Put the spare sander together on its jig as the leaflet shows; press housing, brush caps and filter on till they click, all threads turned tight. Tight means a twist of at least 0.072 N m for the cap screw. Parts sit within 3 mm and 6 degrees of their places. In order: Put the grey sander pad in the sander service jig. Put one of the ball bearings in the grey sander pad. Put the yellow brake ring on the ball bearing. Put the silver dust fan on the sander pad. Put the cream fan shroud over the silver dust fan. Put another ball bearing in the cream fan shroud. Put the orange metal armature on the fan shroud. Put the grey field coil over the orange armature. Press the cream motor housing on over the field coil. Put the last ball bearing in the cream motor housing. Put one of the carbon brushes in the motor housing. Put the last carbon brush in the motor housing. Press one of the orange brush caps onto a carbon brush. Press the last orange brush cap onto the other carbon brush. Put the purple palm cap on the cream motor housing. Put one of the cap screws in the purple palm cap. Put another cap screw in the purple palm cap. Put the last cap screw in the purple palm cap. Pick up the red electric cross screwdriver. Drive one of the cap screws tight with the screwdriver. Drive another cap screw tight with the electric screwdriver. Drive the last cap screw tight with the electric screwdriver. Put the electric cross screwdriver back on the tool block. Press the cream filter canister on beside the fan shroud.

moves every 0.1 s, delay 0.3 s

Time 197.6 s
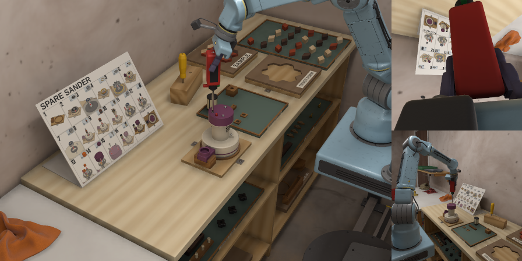C536 R508692609457590496508500400041e599619575

R491501554500505500500
R492506555500506500500
R492508553500506500500
R491509554500506500500
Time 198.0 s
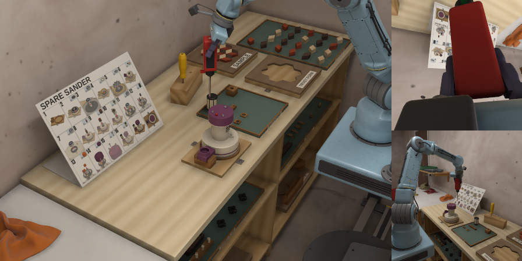C536 R506688626457590499501500400041e593622581

R491509555500506501500
R492509555500506501500
R492509554500506500500
R492508554500505500500
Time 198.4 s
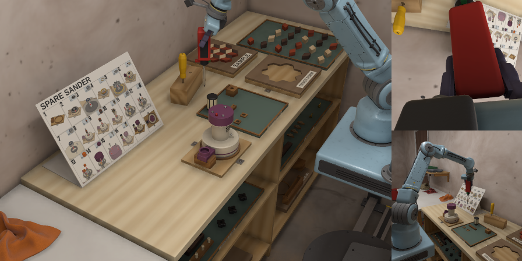C536 R502692649457590503492500400041e582629592

R492508554500505500500
R492509555500506501500
R491509554500506501500
R492509553500506500500
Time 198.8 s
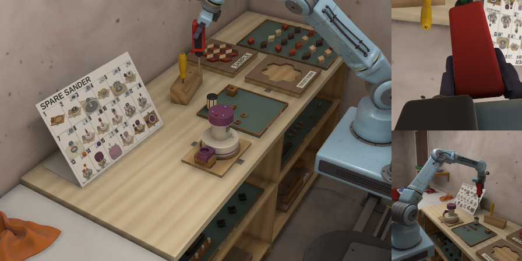C536 R498696673458591507484500401041e572639608

R492510553500506500500
R491514552500506501500
R492521549500505501500
R493528542501505500500
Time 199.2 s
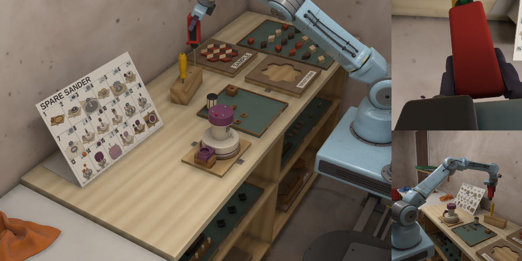C536 R495700697459591510475500403041e566653627

R496529527501504500500
R497526512500503501500
R498513503500502501500
R500504500
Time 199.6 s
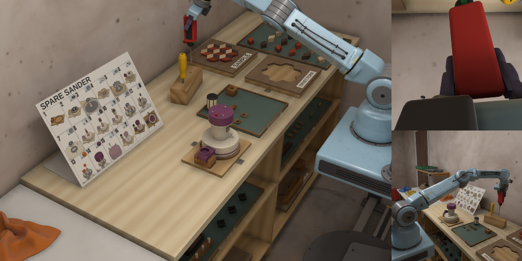C536 R492712715460591514467500405041e566671646

hold
hold
hold
R500499500
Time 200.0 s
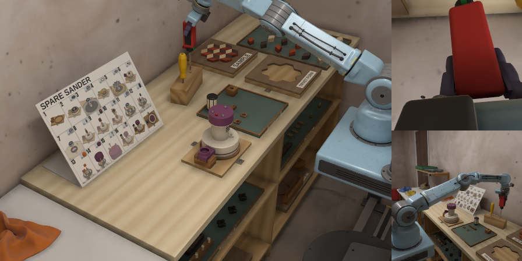C536 R492716716459590515466500406041e565673646

R500500500
R500502500
R500505500
R500506500
R500509500
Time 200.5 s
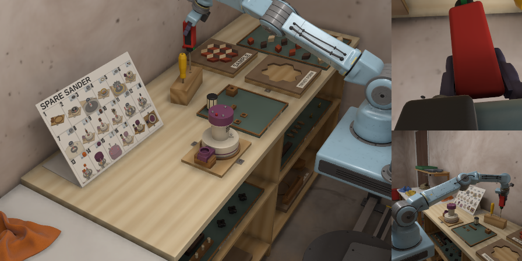C536 R492716716460590515466500406041e565673646

R500512500
R500516499
R500522499
R500524499
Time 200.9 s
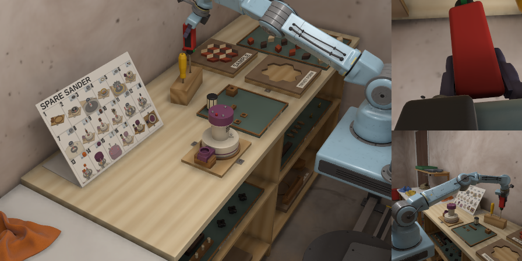C536 R492720716460590515466500406041e564674645

R500522500
R501516500
R501511500
R500507500
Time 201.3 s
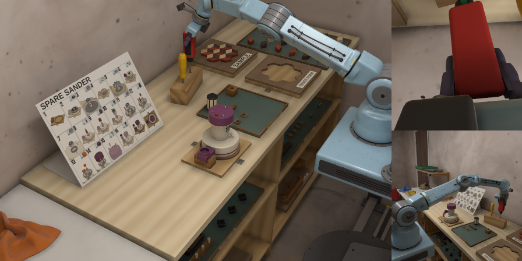C536 R491729716460590515466500406041e563677644

hold
hold
R500501500500500500515
hold
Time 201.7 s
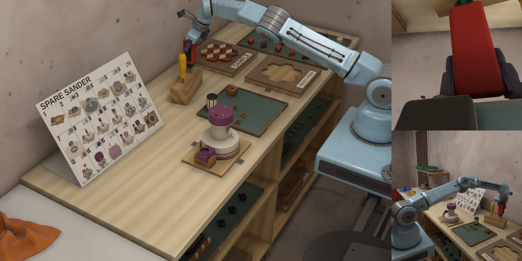C536 R492734716460590515466500406041e562678644

hold
hold
hold
R501500502
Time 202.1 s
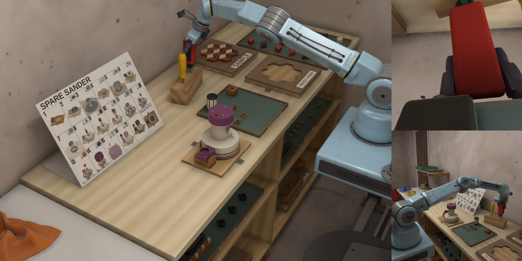C536 R492734716460590515466500406055e562678644

R502498504
R501489503
R500477500
R500464498499499500500
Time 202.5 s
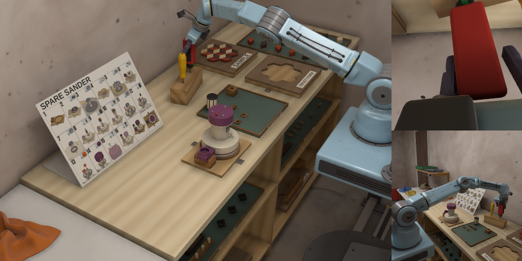C536 R492734716460590515466500406057e563678645

R502458496499497498500
R507468486499495496500
R511483474499493494500e496475476
R514501462498490492500e492474465
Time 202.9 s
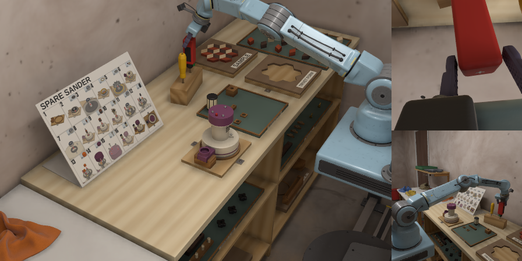C536 R492722716460591514467499406057e565674647

R516516457498489491500
R518524456498489491500
R518527456499489490500
R518528457499488490500
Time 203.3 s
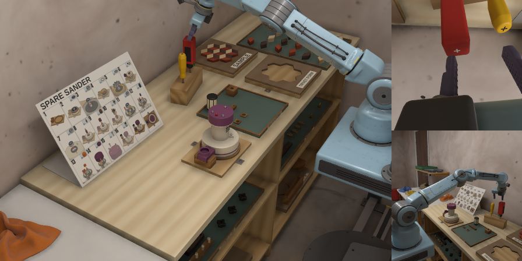C536 R497718704467594507479500402057e563663633

R517530458499488490500
R516532461500489490500
R515537465500489490500
R513541471500489491500
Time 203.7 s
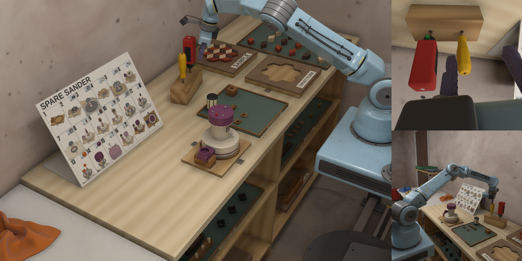C536 R505729685480598501496500400057e561657619

R511543478501489491500
R506537486501491493500
R503528494501494495500
R502516498
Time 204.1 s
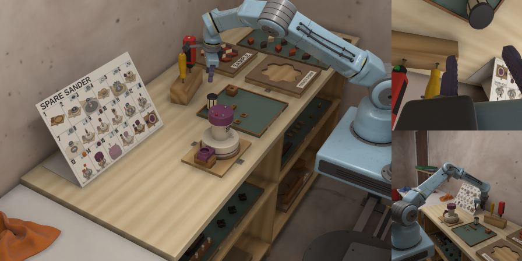C536 R511745671493600499513500401057e557660611

hold
hold
hold
hold
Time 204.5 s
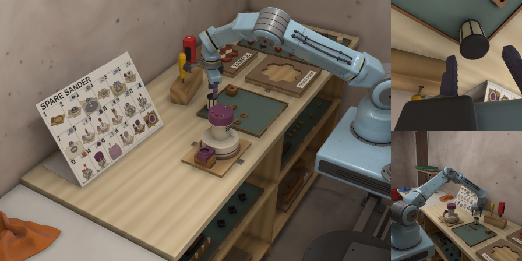C536 R512755669499600500520500402057e555665611

hold
R499506500500500499500
R499512500
R500516500
R501514500
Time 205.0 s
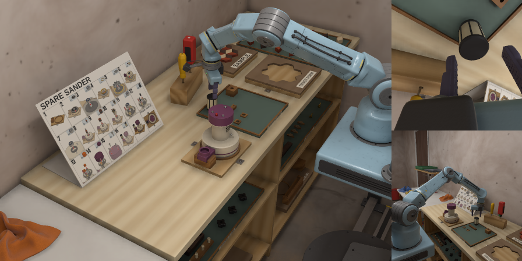C536 R512755669499600500520500402057e555666611

R500509499
R500503497
hold
hold
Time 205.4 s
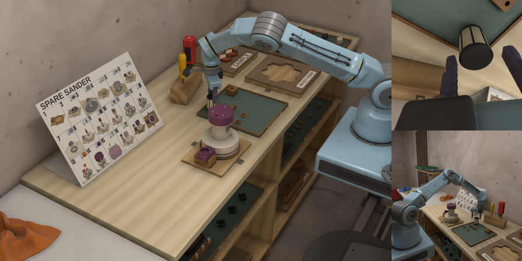C536 R512761669500600500520500402057e553669611

hold
R500500500500500500460
R500500500500500500460
R500500500500500500460
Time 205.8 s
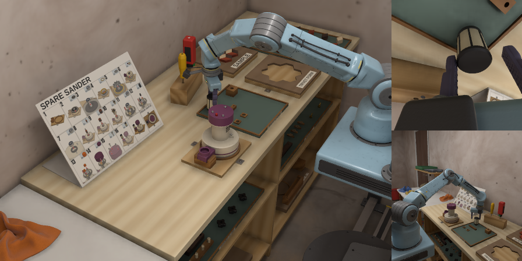C536 R512762668500600500520500402057e553669611

R500500500500500500460
R500500500500500500490
R500500500500500500490
R500494500500500500490
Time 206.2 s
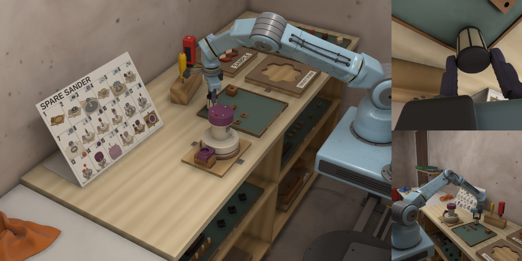C536 R512762668500600500520500402041e553669611

R500484500
R500470497
R500458494
R499453489
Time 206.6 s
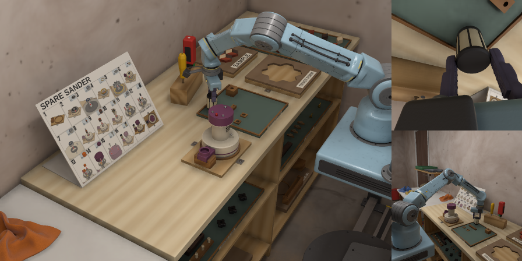C536 R512759668500600500520500402040e554667611

R498453482
R497457473
R496463465
R495471459
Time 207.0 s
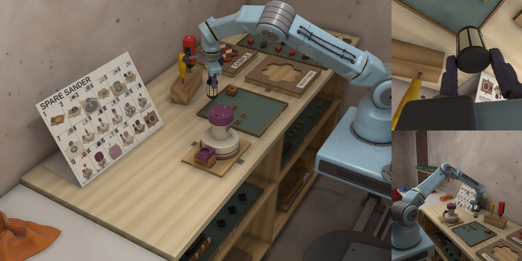C536 R512739663500600500520500402040e559655605

R495480454
R495485451
R495486449
R494487449e510493466
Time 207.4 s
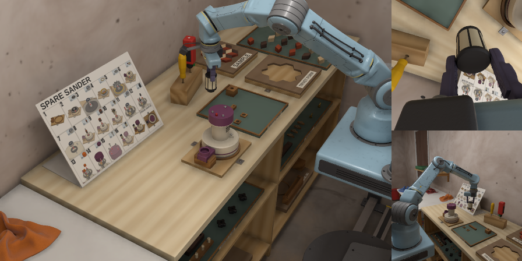C536 R509726646500600500520500402040e564646592

R495488450
R495488450
R495487450
R494492449
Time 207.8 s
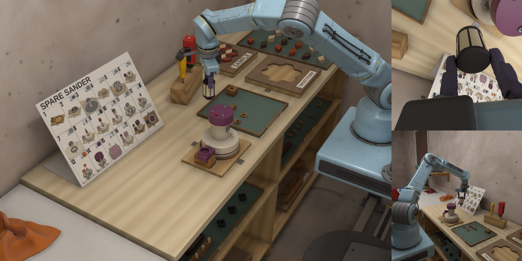C536 R507721624500600500520500402040e569643578

R494502450
R495516455
R496531464
R497542475
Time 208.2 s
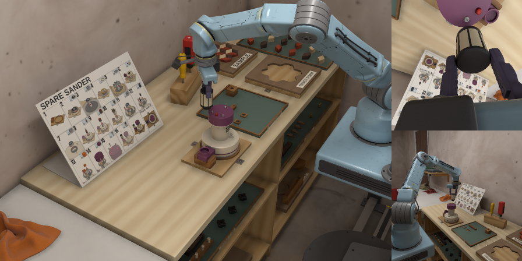C536 R504718602500600500520500402040e574642566

R499548484
R500544492
R500535497
R500522500
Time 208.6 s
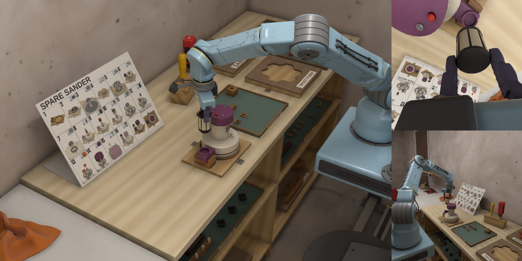C536 R503734590500600500520500402040e570650558

R500509500
hold
hold
hold
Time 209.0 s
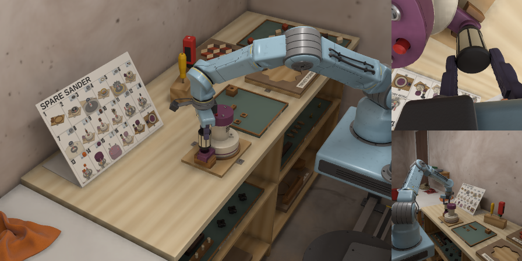C536 R503745589500600500520500402040e567655557

hold
R499501499
R499502499
R499504499
R500505500
R500505500
R500505500
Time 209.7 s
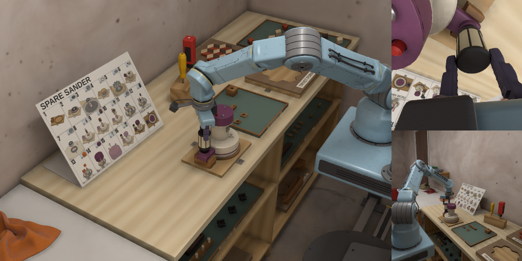C536 R503746589500600500520500402040e567655557

R500505500
R500506500
R499506500
R499505500
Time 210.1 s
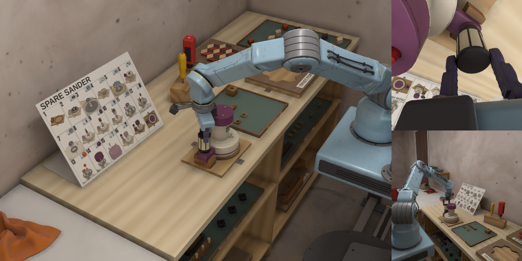C536 R503748589500600500520500402040e566656557

R500506500
R500508500
hold
hold
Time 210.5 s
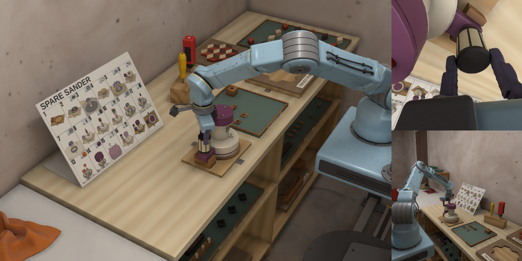C536 R503749589500600500520500402040e566657557

R499505500500500500500
R499503500
R499501500
R499499500
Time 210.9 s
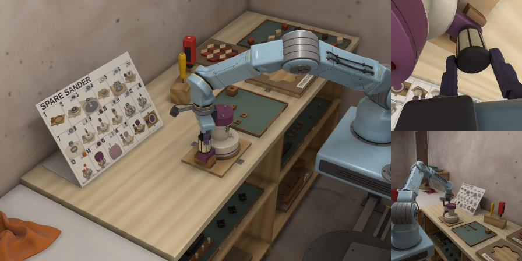C536 R503749589500600500520500402040e566657557

hold
R499498500
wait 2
R500499501
R501499502
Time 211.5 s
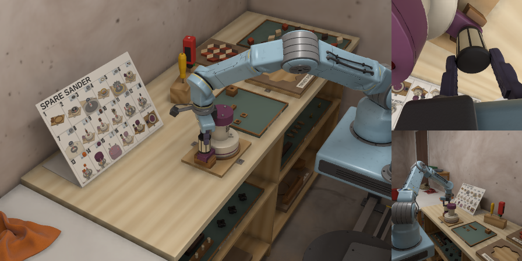C536 R503749589500600500520500402040e566657557

hold
hold
R500499501
hold
hold
R499499500500500500532
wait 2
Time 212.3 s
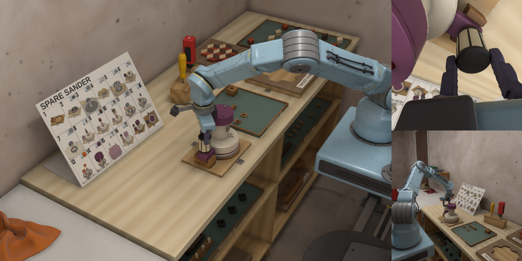C536 R503749589500600500520500402040e566657557

hold
R501500500
hold
R500500500
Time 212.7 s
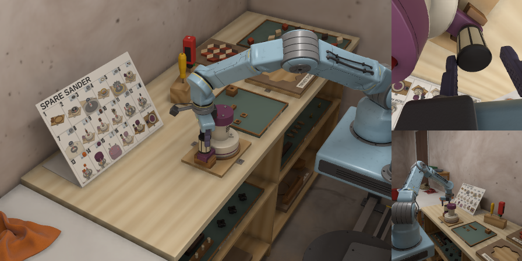C536 R503749589500600500520500402067e566657557

R500500501
R500494501
R500482501
R501468498
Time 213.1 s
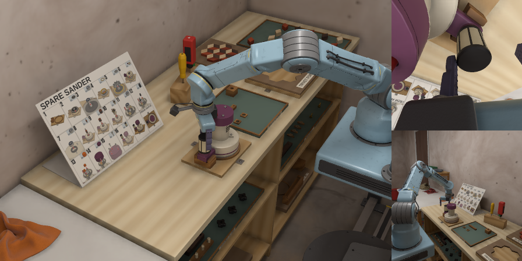C536 R503749589500600500520500402072e566657557

R502456493
R505451486
R508452478
R509460476
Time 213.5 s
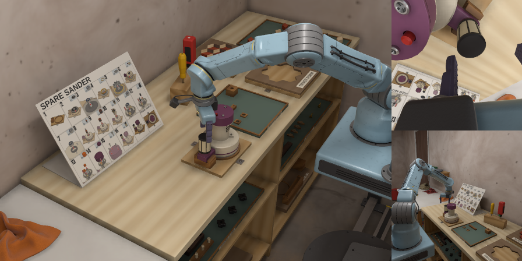C536 R503736588500600500520500402072e571650557

R508470479
R505481487
R502491494
hold
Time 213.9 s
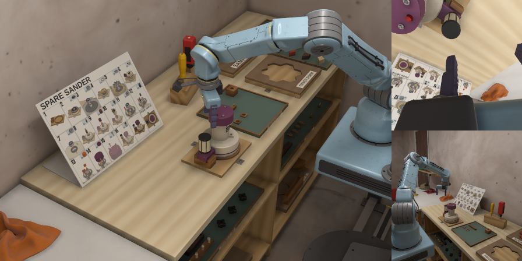C536 R507719579500600500520500402072e580641554

hold
hold
hold
hold
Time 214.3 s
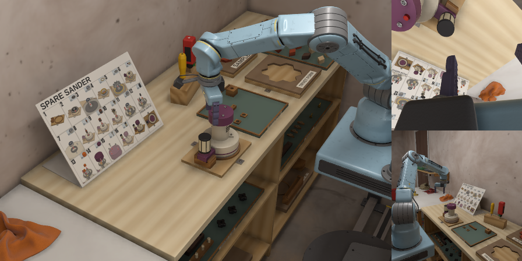C536 R507716577500600500520500402072e582640554

hold
hold
hold
hold
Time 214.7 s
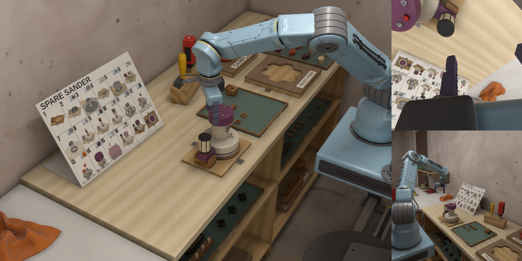C536 R507716577500600500520500402072e581640554

hold
hold
hold
hold
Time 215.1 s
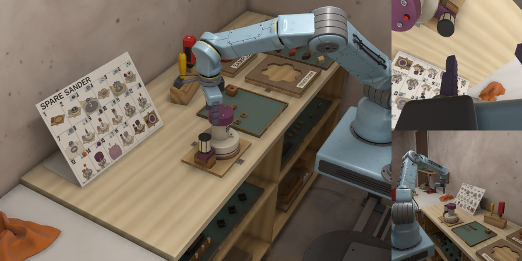C536 R507717577500600500520500402072e581640554

done
